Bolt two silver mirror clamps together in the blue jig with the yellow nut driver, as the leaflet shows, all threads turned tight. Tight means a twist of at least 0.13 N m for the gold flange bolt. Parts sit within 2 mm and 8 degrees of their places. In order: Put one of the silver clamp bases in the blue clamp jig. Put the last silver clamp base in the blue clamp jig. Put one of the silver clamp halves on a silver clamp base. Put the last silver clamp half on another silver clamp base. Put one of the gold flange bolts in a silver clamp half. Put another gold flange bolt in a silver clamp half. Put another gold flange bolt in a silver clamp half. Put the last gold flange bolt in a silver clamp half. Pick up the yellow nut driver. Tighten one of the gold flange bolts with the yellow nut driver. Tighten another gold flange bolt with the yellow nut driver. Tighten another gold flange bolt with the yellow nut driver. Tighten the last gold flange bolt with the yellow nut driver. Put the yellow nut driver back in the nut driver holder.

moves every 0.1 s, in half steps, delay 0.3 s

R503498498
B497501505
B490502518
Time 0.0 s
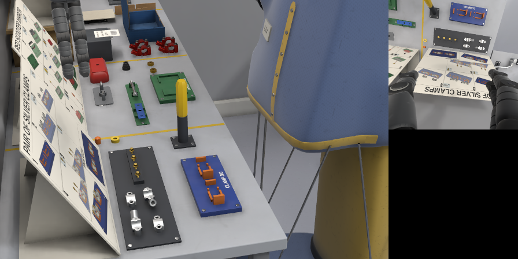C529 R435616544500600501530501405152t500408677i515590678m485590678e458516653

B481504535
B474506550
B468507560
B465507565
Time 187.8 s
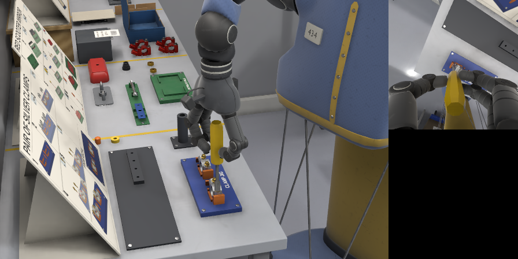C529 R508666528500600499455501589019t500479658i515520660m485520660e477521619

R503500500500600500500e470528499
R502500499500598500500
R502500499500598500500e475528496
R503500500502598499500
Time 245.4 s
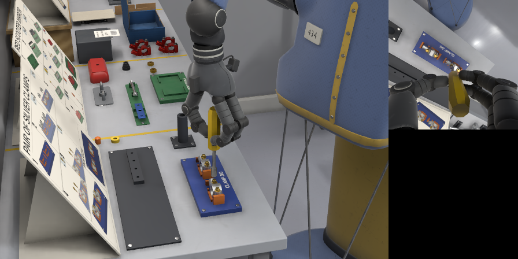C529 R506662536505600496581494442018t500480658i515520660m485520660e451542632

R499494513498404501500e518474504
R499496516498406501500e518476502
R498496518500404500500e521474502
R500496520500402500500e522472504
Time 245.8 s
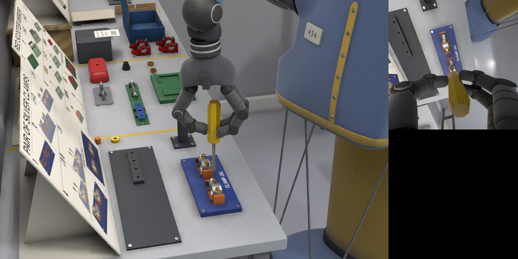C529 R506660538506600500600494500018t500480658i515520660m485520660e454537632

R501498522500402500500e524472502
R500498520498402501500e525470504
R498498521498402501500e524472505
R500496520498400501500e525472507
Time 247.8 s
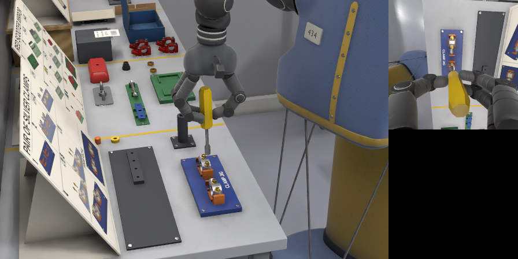C529 R503659553494600499402494482018t500480658i515520660m485520660e475512641

R503522498498502504500
R502522499498502504500
R503516500
R504514502
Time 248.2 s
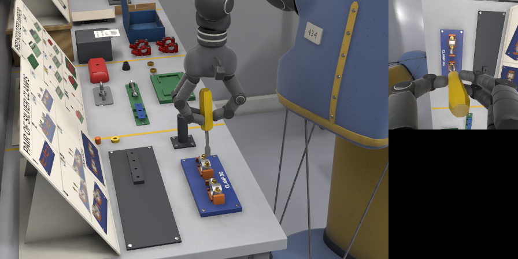C529 R503661553493600498402493483018t500480658i515520660m485520660e475513641

R504514499501506502500
R503508498501540502500e497508482
R502502496500576500500e494512485
R503500498500594500500
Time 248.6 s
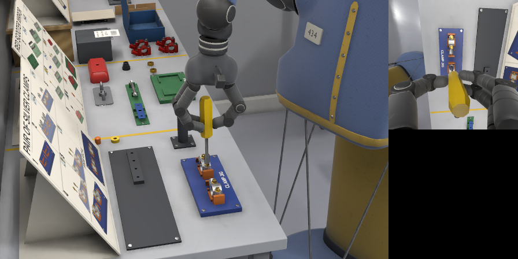C529 R503666553492600498401492485018t500480658i515520660m485520660e473515637

R500500497500600500500e483522483
R499500496500602500500
R502500496502602499500e476526490
R503500498502602499500
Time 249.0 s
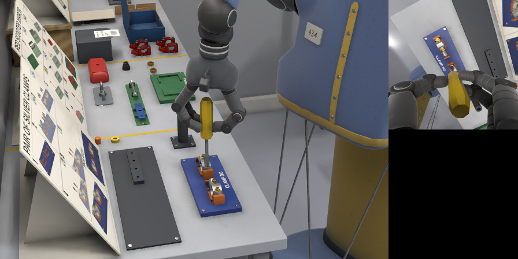C529 R503666552492600503412492546018t500480658i515520660m485520660e472518634

R500500497500602500500e470530499
R499500498500600500500
R500500500502600499500e464534509
R500500500502602499500
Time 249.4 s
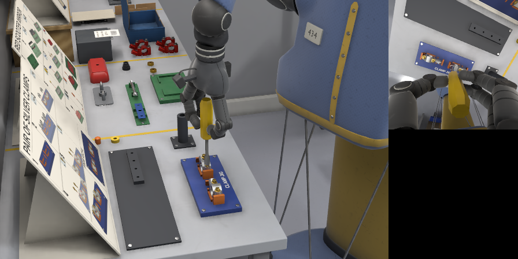C529 R503666552497600507467492594018t500480658i515520660m485520660e467523633

R500500500500602500500e460536517
R500500500500602500500
R500500500502600499500e462536523
R501500502502598499500
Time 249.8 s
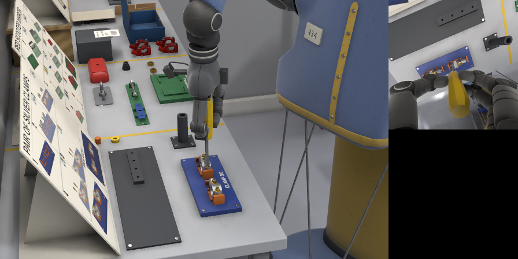C529 R502666552503600508540492591018t500480658i515520660m485520660e459530636

R500500503500598500500e467534526
R502500503500598500500
R502500503502598499500e472532526
R501500502502596499500
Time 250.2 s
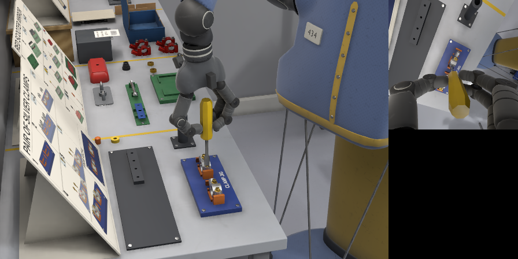C529 R502666552507600505587491549018t500480658i515520660m485520660e453535640

R504500502500594500500e478526521
R505500504500594500500
R504500502500592500500e483518515
R504502502502592499500
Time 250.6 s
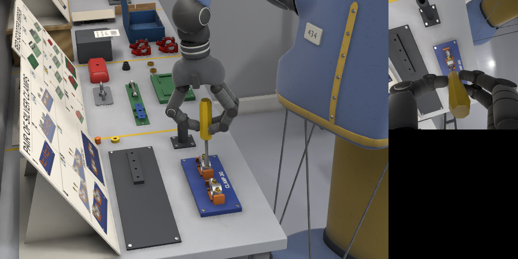C529 R502666553508600498595491471018t500480658i515520660m485520660e447542646

R507502503502592499500e491514504
R506500501500592500500
R506500501501592502500t500503500i500496498m500496498e496508495
R506500501503592500500e500504490
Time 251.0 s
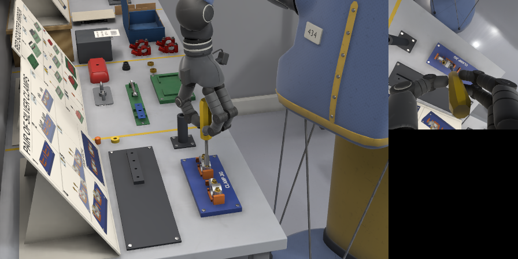C529 R502666553506600493555491417018t500480657i515520660m485520660e444545648

R506500501502592499500
R504502499500578500500e500502490
R503502500500544500500
hold
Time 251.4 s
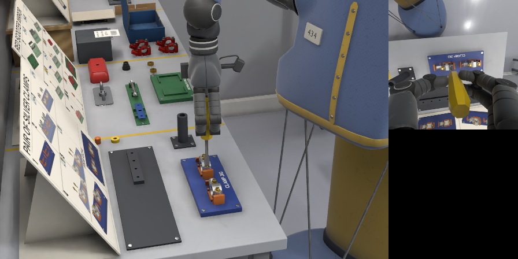C529 R502666553500600492490492401018t500480658i515519660m485520660e444545646

hold
R502500499501496502500
R502502499501490502500t500501500i500499500m500499500
R503502500500484500500t500499500i500501500m500501500
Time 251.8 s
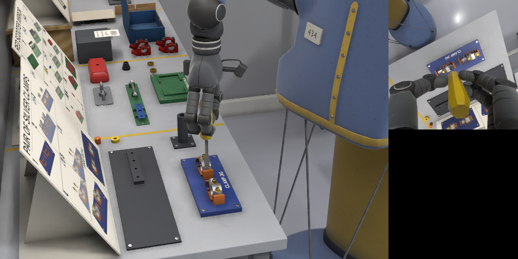C529 R502666553499600491471491405018t500480658i515519659m485520660e445545645

R503500500500474500500t500498500i500502500m500502500
R500500500500448500500t500497500i500503500m500503500
R500498497503422500500t500496500i500504500m500504500e499498506
R500496497504410502500
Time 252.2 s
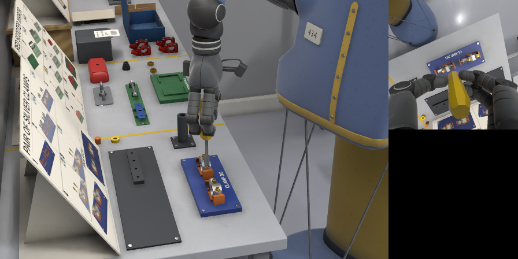C529 R502666553499600492479492403019t500479658i515520660m485521660e445545645

R502494496504406502500t500497500i500503500e510488493
R502496499504406502500
R502496499502406503500e515484489
R503498498504406505500
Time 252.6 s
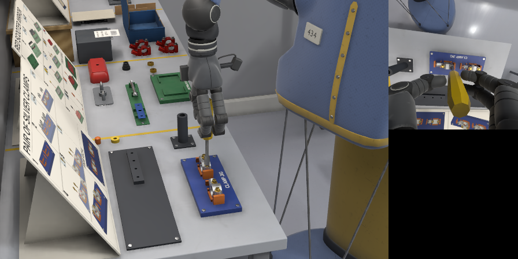C529 R502666553503600495544494410028t500475658i515524660m485525660e446543645

R503496498502406506500e520478483
R503496498501404504500
R502496499501402504500e519478492
R502498499500402503500
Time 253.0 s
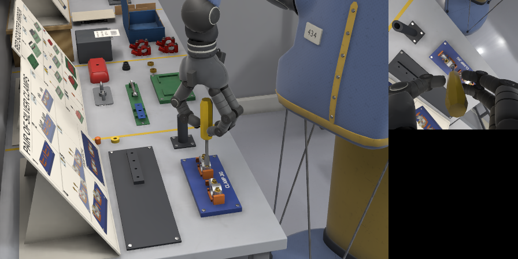C529 R502666553502600499588498452029t500474658i515525660m485525660e448540642

R503496498498402501500e514484499
R503498498498402501500
R503498498498402501500e513484501
R504498499498402501500
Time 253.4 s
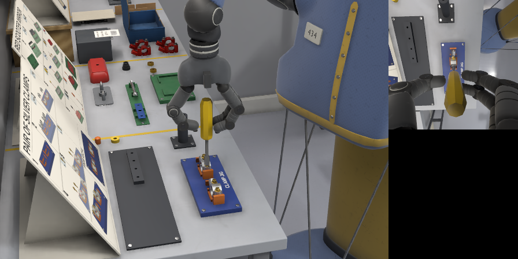C529 R502666552500600500595500531029t500474658i515525660m485525660e453534640

R504496499498402501500
R504498499500402500500e510486500
R504498499500402500500
R503498500498404501500e514484502
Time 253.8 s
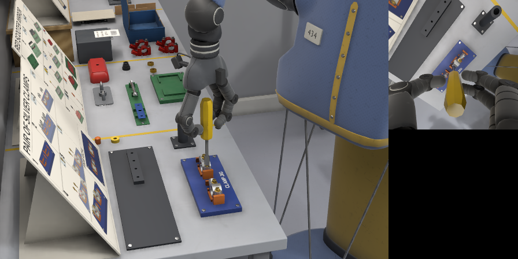C529 R502666552500600500549500587029t500474658i515525660m485525660e456531640

R503498500498404501500
R503496500500402500500
R504496499500402500500e511486502
R504498499500402500500
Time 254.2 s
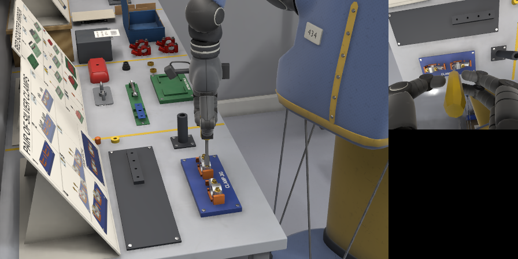C529 R502666552500600500479500598029t500474658i515525660m485525660e460527640

R504498502498402501500e514486502
R503498500498402501500
R503496500500402500500e513486501
R503498500500402500500
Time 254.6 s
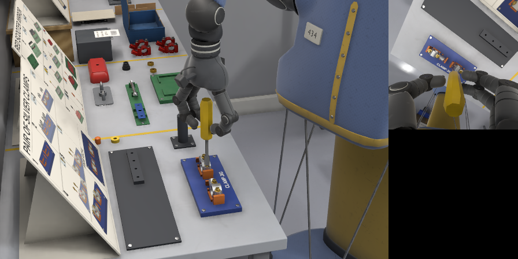C529 R503666552500600500419500558029t500474658i515525660m485525660e463524640

R503498500500402500500t500505500i500496500m500496500e513486501
R501498502500402500500t500506500m500495500e516484501
R503496500498404501500i500496500
R503498500500434500500i500496500m500496500
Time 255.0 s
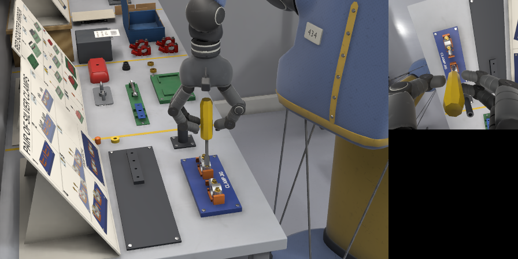C529 R503666553500600500401500489028t500474658i515525660m485525660e467520640

R503500500500474500500t500498500i500500501m500499500
R502500499500508500500t500500499i500499499m500499499e498502501
R502498499500532500500t500502499i500498499m500498499e494504502
R503498498500558500500t500503498
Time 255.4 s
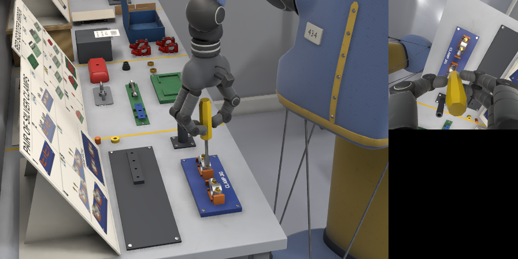C529 R503666553500600500417500444020t500478658i515521660m485520660e469518640

R503498498500582500500t500504499i500497499m500497499e480518502
R504500499500594500500i500497499m500496499
R503498500500598500500t500504499e481518501
R503498498502598499500i500497499
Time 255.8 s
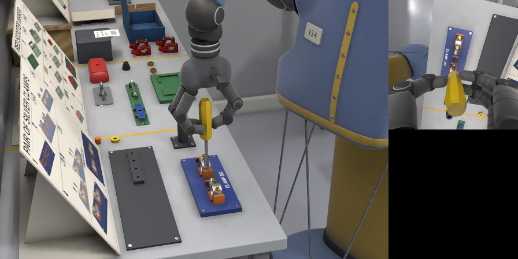C529 R503666552500600500402500481019t500478658i515520659m485520660e467520640

R503498498502598499500e480520500
R502500499500598500500i500496499
R502498499501598502500e483518500
R502498499502596499500
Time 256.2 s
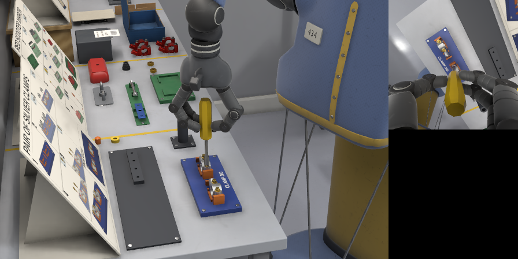C529 R503666552500600500410501544019t500479658i515520659m485520660e464522640

R502500499500596500500e483518500
R503500500500598500500
R504498499500598500500e484518499
R502500499502598499500
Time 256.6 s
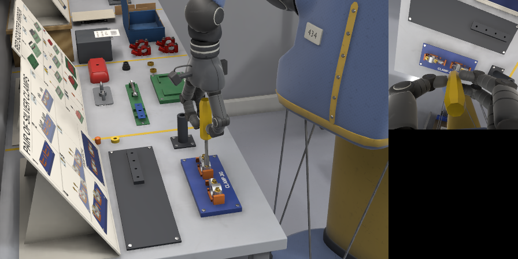C529 R502666552500600500470500595019t500479658i515520660m485520660e460527641

R502500499502598499500e484520499
R500498500501598502500
R501498502501598502500e486518501
R503500500500598500500
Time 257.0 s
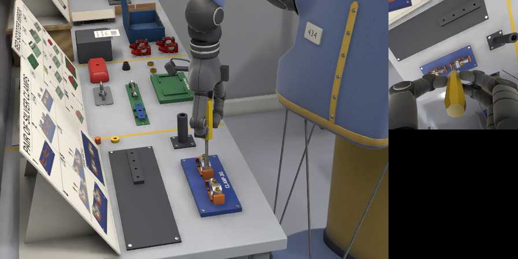C529 R502666552501600500542500591019t500479658i515520660m485520660e456531640

R503500500500598500500e486518501
R503500500502598499500
R503498500502596499500e487518499
R501498502501596502500
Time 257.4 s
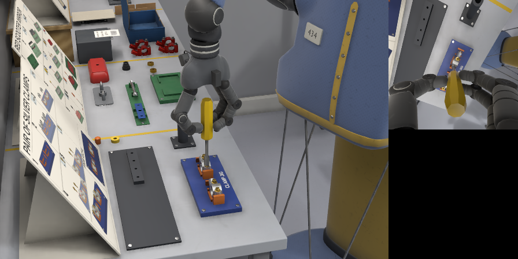C529 R502666552500600500592500539018t500479658i515520660m485520660e454534641

R503500500501598502500e487518499
R503500500502598499500
R503500500502598499500e486520501
R504500502500598500500
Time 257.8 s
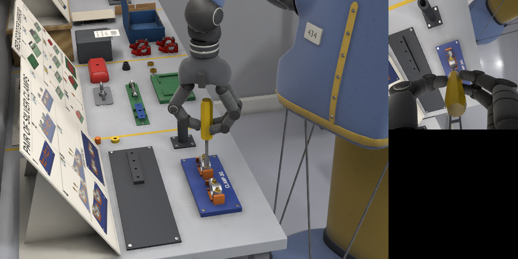C529 R502666553500600500597500477018t500479658i515520660m485520660e452537640

R506500501501598502500e489516498
R506500501503598500500
R504500499502598499500e488520497
R503500500500598500500
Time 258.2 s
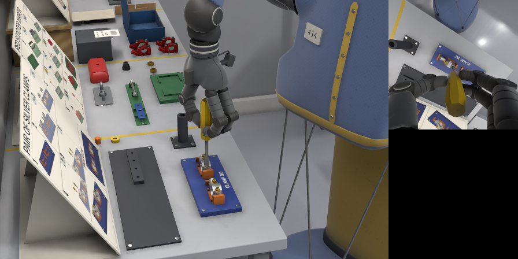C529 R502666553500600500557500418018t500479658i515520660m485520660e449540641

R503500500501594502500e489516498
R504500499502564499500
R504500499502526499500
hold
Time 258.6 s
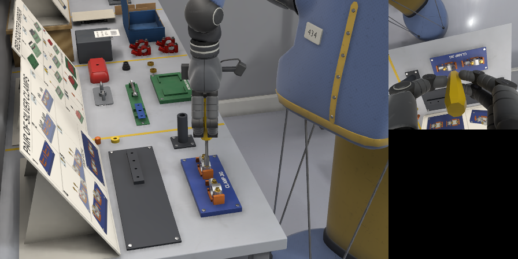C529 R502666553500600500479500402018t500479658i515520660m485520660e446544640

hold
R503500500500496500500t500502499i500498499m500498499
R503500500500490500500t500501500i500499500m500499500
R502500499500484500500t500499500i500501500m500501500
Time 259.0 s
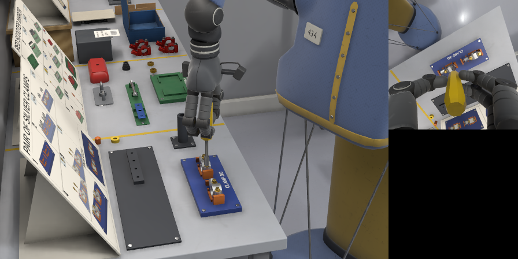C529 R503666553501600500468500405018t500479658i515520660m485520660e446545640

R502498499501474502500t500497500i500503500m500503500
R502498499501446502500t500496500i500504500m500504500e507488500
R503498500500418500500t500496500i500504500m500504500
R503496500498406501500i500503500m500503500e506486505
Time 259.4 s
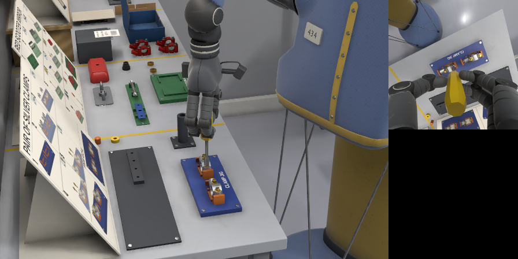C529 R503666553501600500475500403020t500478658i515520660m485520660e446545640

R502496499498404501500m500502500
R502496499500404500500e510486503
R502498499500406500500
R502496499500406500500e510486503
